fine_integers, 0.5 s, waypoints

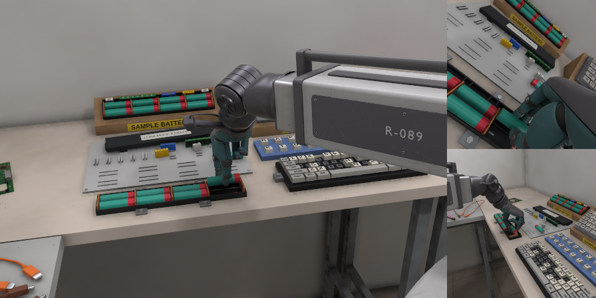R 624 134 21, -8 5 -100, 95 -31 -9, 13, tips 15 33 121, 23 61 123, 6 62 122, -8 28 65, -17 31 56. Base. Camera -117 513 494, 80 -41 -44, -47 -88 -4
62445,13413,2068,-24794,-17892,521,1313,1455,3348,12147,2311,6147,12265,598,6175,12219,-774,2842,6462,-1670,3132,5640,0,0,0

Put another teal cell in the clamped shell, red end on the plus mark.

62455,13412,1610,-24797,-17893,520,0,1603,4549,11694,2259,5552,12116,580,5579,11959,-789,2873,6344,-1632,3134,5709,-7,-4,0
